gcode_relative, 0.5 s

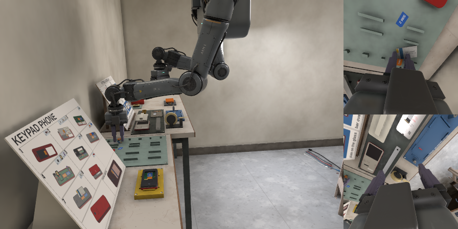R 284 -242 975, 0 0 -100, -71 -71 0, 94. L 486 79 824, 0 0 -100, 100 7 0, 23. Base. Camera 265 1272 1213, -2 -97 -24, -100 3 -5

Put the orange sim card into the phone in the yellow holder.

T2 G91 G1 X0.0 Y0.0 Z4.9 A0.0 B0.0 C0.0 S12.2
